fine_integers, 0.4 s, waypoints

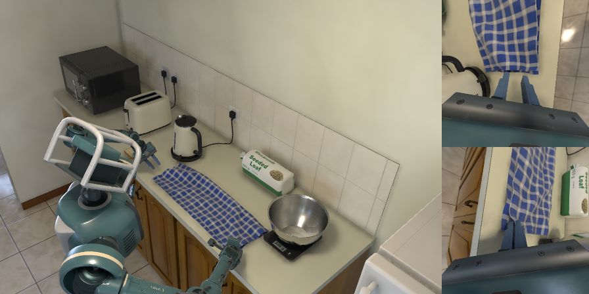R 497 159 27, 16 76 -64, 30 58 76, 2. L 143 671 87, 48 9 -87, -82 -29 -49, 26. Camera 350 -957 1321, 6 82 -57, 100 -6 2
49708,15904,2706,5293,27804,13333,187,14339,67112,8665,-22126,15939,-4962,2588

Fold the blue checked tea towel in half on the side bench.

49776,15907,2803,5364,27816,13322,1,16624,67923,10557,-24479,13376,-3276,2587
